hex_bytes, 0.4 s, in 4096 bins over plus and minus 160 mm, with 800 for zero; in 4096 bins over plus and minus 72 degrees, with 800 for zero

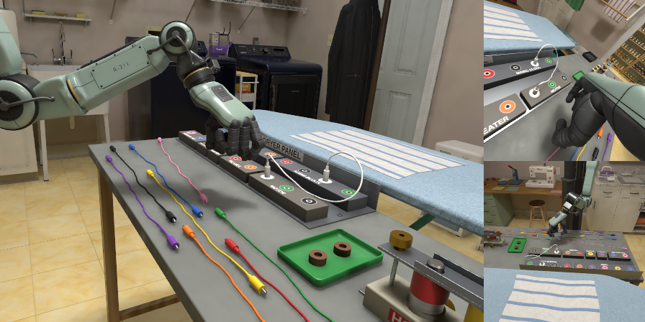R -7 239 751, 4 99 10, 81 3 -58, 26, tips 22 25 129, 22 88 130, 8 52 89, -13 49 80. Base. Camera 329, 2 31 95, 100 -6 0

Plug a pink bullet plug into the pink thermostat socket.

68C6E78AA769939B36C59800800800800800800800800800800800800800800800
